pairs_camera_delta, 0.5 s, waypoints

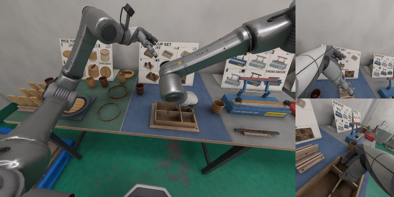R 179 37 553, -1 50 87, 98 -18 11, 30, tips 15 28 134, 26 73 136, 7 73 135, -11 43 71. L 34 -236 485, 80 37 46, 1 77 -64, 104, tips 9 10 133, 25 -112 135, 7 -113 135, -11 -113 131. Base. Head 6 43. Camera 496, 0 -72 -69

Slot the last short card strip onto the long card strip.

R: position x=+9 y=-63 z=+65 rotation rx=-0.4 ry=-26.3 rz=-23.6 thumb thumb_x=+0 thumb_y=+0 thumb_z=+0 index index_x=+0 index_y=-1 index_z=+0 middle middle_x=+0 middle_y=-1 middle_z=+0 ring ring_x=+0 ring_y=+0 ring_z=+0 | L: position x=+0 y=+0 z=+0 rotation rx=+0.0 ry=-0.1 rz=+0.1 | base forward=+0 left=+0 turn_left=+0.0
